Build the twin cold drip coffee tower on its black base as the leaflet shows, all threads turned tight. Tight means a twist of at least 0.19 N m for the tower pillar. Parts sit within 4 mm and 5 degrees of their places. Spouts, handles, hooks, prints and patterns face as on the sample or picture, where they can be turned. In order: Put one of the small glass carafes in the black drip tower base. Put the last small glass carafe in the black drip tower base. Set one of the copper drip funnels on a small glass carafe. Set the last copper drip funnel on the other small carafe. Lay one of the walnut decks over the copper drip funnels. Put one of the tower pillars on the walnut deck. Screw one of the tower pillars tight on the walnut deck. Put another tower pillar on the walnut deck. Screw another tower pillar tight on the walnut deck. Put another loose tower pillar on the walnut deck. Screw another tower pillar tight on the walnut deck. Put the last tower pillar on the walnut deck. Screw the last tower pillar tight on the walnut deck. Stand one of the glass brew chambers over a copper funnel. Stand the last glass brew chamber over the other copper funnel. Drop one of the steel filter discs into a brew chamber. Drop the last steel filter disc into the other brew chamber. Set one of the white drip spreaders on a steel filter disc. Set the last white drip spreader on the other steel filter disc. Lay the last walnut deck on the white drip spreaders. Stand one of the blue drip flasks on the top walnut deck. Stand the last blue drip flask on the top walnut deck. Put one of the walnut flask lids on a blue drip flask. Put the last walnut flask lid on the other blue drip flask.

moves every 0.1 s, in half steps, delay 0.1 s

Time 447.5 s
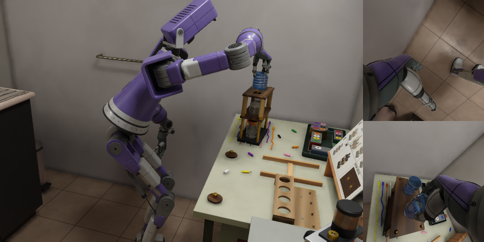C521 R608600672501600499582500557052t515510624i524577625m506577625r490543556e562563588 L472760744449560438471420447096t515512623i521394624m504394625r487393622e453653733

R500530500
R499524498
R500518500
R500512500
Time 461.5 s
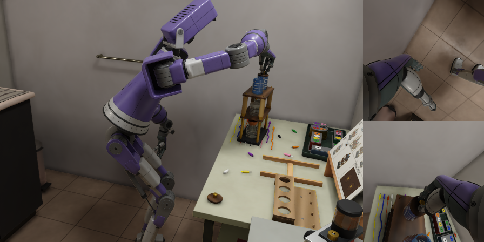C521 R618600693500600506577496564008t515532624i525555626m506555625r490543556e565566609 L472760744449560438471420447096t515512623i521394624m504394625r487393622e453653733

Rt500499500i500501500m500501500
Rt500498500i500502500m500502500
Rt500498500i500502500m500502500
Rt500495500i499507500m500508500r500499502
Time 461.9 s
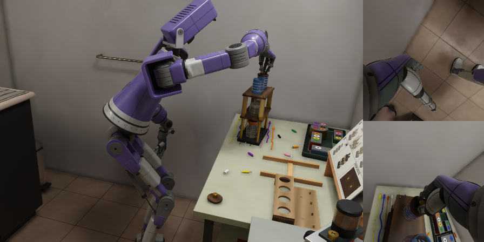C521 R618600693500600506577496564012t514530624i526557626m506556625r490543556e565566609 L472760744449560438471420447096t515512623i521394624m504394625r487393622e453653733

Rt500491500i499512499m500513500r500499505
Rt501488500i499513499m500515500r500497506
Rt501492500i499511499m500511500r500498506
Rt500498500r500499505
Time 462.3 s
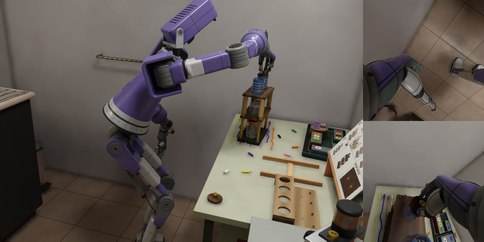C521 R618600693500600506577496564033t515521624i525568625m506569625r490541560e565566609 L472760744449560438471420447096t515512623i521394624m504394625r487393622e453653733

Rt500501500
Rr500500502
hold
R500496500
R500488500
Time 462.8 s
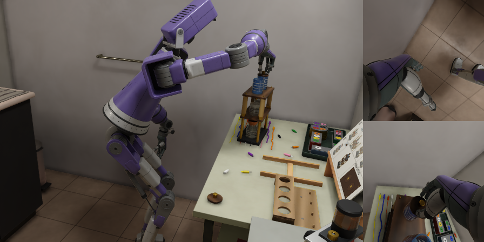C521 R618600693500600506577496564041t515519624i524574625m506575625r490540566e565566609 L472760744449560438471420447096t515512623i521394624m504394625r487393622e453653733

R500476500
R497456497
R495440489
R483442461500498500500e488468464
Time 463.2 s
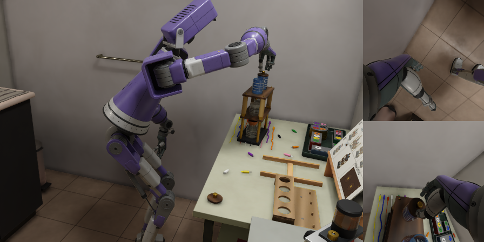C521 R618595693500600506577496564041t515519624i524574625m506575625r490540566e565564609 L472760744449560438471420447096t515512623i521394624m504394625r487393622e453653733

R471462429500496500500e490474424
R460496407500496500500
R457524402498496501500
R457542402498494501500
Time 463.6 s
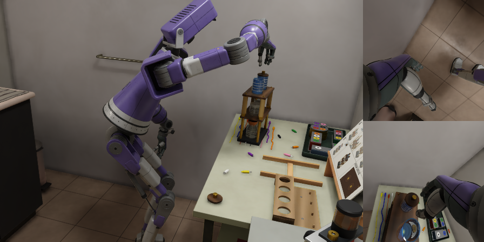C521 R612587680500600506575496566041t515519624i524574625m506575625r490540566e562560596 L472760744449559438471420447096t515512623i521394624m504394625r487393622e454653733

R457544404498494501500
R457548402499494502500e466530391
R457546402499494502500
R457544402499494502500
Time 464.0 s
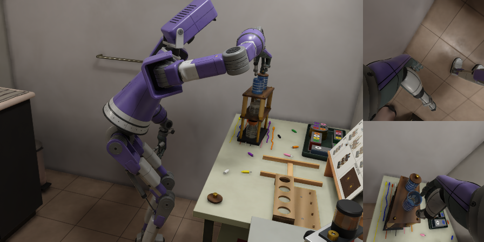C521 R604596660501600505573496568041t515519624i524574625m506575625r490540566e558566573 L472760744449559438471420447096t515512623i521394624m504394625r487393622e453653733

R457544402498494501500
R457544404498494501500
R457544404499494502500e433534419
R457544402499494502500e423532421
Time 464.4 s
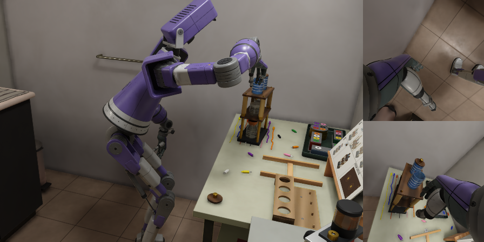C521 R595605640501600505570496571041t515519624i524574625m506575625r490540566e547574554 L472760744449560438471420447096t515512623i521394624m504394625r487393622e453653733

R457544404498494501500e417530429
R457544404498494501500
R457544402498494501500
R457542404
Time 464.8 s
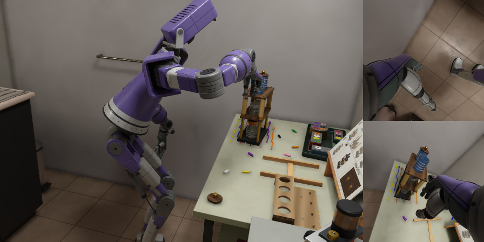C521 R587613622500600504567497574041t515519624i524574625m506575625r490540566e529581538 L472760744449559438471420447096t515512623i521394624m504394625r487393622e453653733

R457542402498496501500
R459542403498494501500
R457544402496494501500
R457544402498494501500
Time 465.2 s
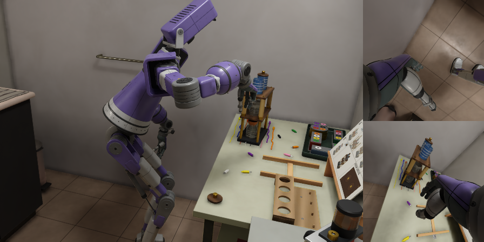C521 R577623600500600503564497577041t515519624i524574625m506575625r490540566e508587529 L472760744449560438471420447096t515512623i521394624m504394625r487393622e453653733

R457544402498494501500
R459544401498494501500
R457544402498494501500e422512502
R457544402498494501500e429514505
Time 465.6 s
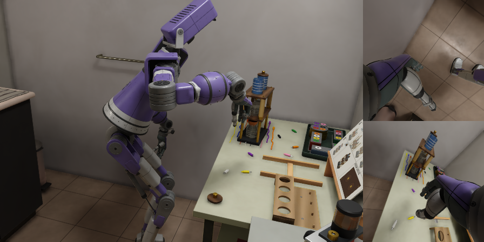C521 R568632579500600502561498579041t515519624i524574625m506575625r490540566e488589527 L472760744449560438471420447096t515512623i521394624m504394625r487393622e453653733

R457542402498494501500e440512508
R457542402498494501500e451504509
R457546402498494501500e459504509
R457544404498494501500e465508507
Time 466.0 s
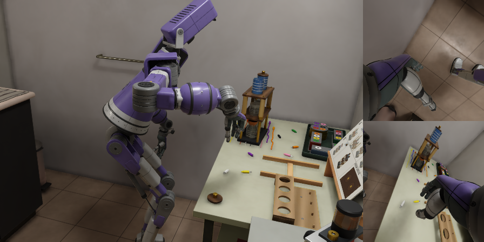C521 R559641559500600502558498582041t515519624i524574625m506575625r490540566e475591529 L472760745449560438471420447096t515512623i521394624m504394625r487393622e453653733

R457544402498494501500
R460546407496494501500
R461556409496496501500
R467568422498496501500
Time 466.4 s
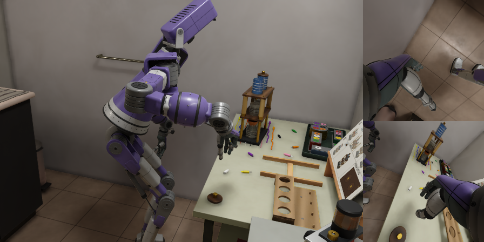C521 R550650539500600501554499584041t515519624i524574625m506575625r490540566e469593530 L472760744449560438471420447096t515512623i521394624m504394625r487393622e454653733

R473580437498496501500
R482582457e519514495 Le500502500
R489574476
R495554491
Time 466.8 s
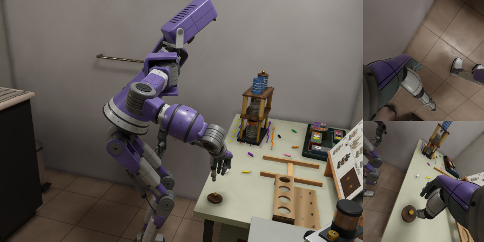C521 R544666525500600501553500585041t515519624i524574625m506575625r490540566e471594530 L472760744449560438471420447096t515512623i521394624m504394625r487393622e454653733

R499534496
R502516499
hold
hold
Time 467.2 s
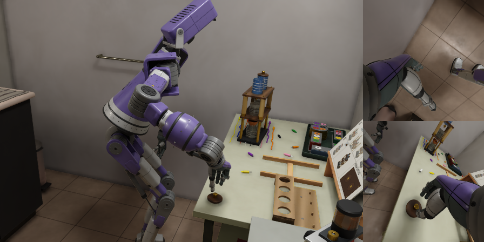C521 R544674524500600500553500585041t515519624i524574625m506575625r490540566e474595529 L472760744449560438471420447096t515512623i521394624m504394625r487393622e453653733

hold
hold
R500512500t500505500i500496500m500495500
R500526500499498498500
R502538499t500505500i500496500m500495500
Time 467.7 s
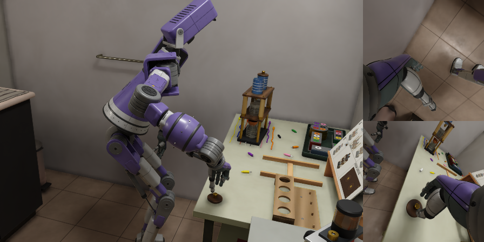C521 R544675524500600500553500585039t515520624i524574625m506574625r490540566e475596529 L472760744449560438471420447096t515512623i521394624m504394625r487393622e453653733

R502540499500500500500t500504500i500496500m500495500
R500532500t500504500i500496500m500495500
R498522501t500504500i500496500m500495500
R500512500t500505500i500496500m500495500
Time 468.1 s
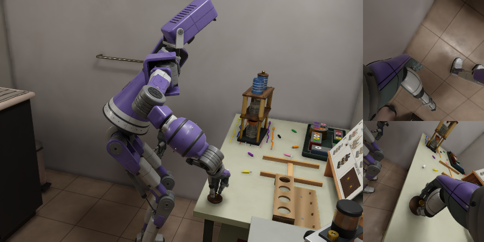C521 R544683524500600500552500585025t515527625i524567625m506566625r490540566e478596528 L472760744449560438471420447096t515512623i521394624m504394625r487393622e453653733

Rt500505500i500496500m500495500
Rt500504500i500496500m500495500
Rt500505500i500496500m500495500
Rt500505500i500496500m500495500
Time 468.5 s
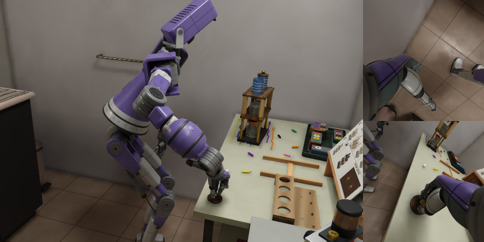C521 R544684524500600500552500585014t515532625i524562625m506560625r490540566e479596528 L472760744449560438471420447096t515512623i521394624m504394625r487393622e453653733

Rt499500500i500496500m500499500
hold
Rt500509497i499498499m500496498
Rt502516495i499497498m499493497r500500497
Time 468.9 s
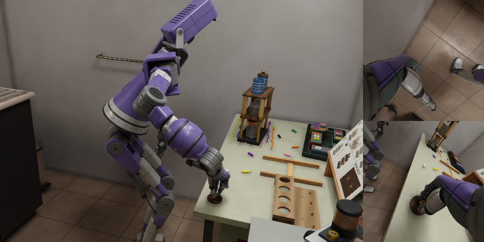C521 R544684524500600500552500585012t515532625i524559625m506559626r490540566e479596528 L472760744449560438471420447096t515512623i521394624m504394625r487393622e453653733

hold
Rt501513496i499495498r500500497
Rt501511497i498493498r500500497
hold
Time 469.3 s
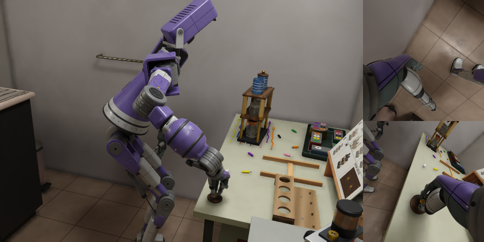C521 R544684524500600500552500585008t516536624i524561625m505557625r490540562e479596528 L472760744449560438471420447096t515512623i521394624m504394625r487393622e453653733

R500496500r500500497
R501490502
R501482502r500501497
R499474502
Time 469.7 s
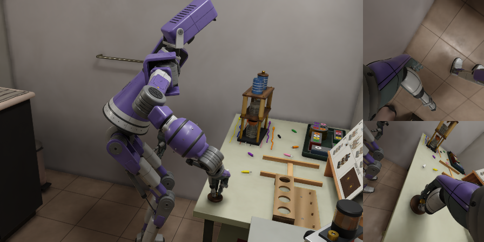C521 R544683524500600500552500585008t516536624i523561625m505557625r490540559e479596528 L472760744449560438471420447096t515512623i521394624m504394625r487393622e453653733

R501456504
R505438509r500501499
R511418526
R518412545t500512496i499492498r500501499e471494506
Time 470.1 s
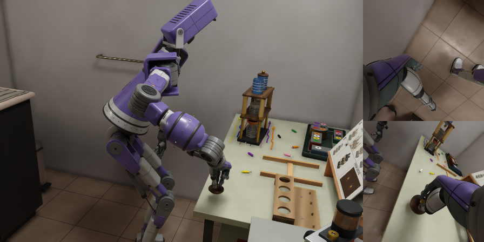C521 R544672526500600500552500585008t516536624i523561625m505557625r490542557e474595529 L472760744449560438471420447096t515512623i521394624m504394625r487393622e453653733

R527418563t501514495i499491497m500493497r500501499
R533430576t501516495i499490497
R538440587
R540448593i498491497
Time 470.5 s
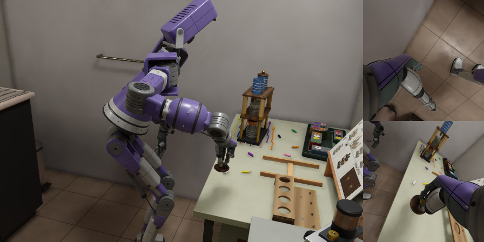C521 R550656539500600499552501585008t515536624i524560625m505557625r490543556e470593530 L472760744449560438471420447096t515512623i521394624m504394625r487393622e453653733

R543450596
R540452595e533502491
R540452595
R540452593
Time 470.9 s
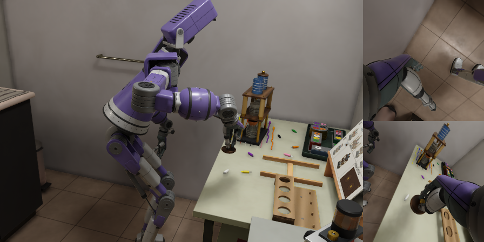C521 R559646559500600499552501585008t515536624i524560625m505557625r490543556e475592529 L472760744449560438471420447096t515512623i521394624m504394625r487393622e453653733

R539452591
R540450593502498499500
R540450593
R540452593
